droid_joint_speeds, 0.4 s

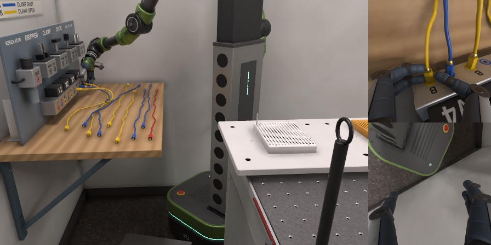R joints 1 -30 44 -23 -29 -10, 6 -217 624, 37 16 -92, 78 48 40, 126, tips 0 -75 146, 12 74 147, -12 74 147. L joints 12 29 45 -55 -95 -58, 550 458 911, -7 33 -94, -55 77 31, 15, tips 0 16 129, 12 -16 131, -12 -16 130. Torso joints 799. Base. Camera -998 1221 1346, 67 -65 -37, -70 -71 -1

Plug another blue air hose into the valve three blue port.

[0.00, 0.00, 0.00, 0.00, 0.00, 0.00, 0.00, 0.000, 0.000, 0.000, 0.000, 0.000, 0.000, 0.000, 0.000, 0.000, -0.07, -0.17, 0.43, -0.02, -0.12, -0.25, 0.83, 0.000, 0.002, -0.001, 0.000, -0.004, 0.000, 0.000, -0.007, 0.000, 0.000, 0.000, 0.000, 0.000]
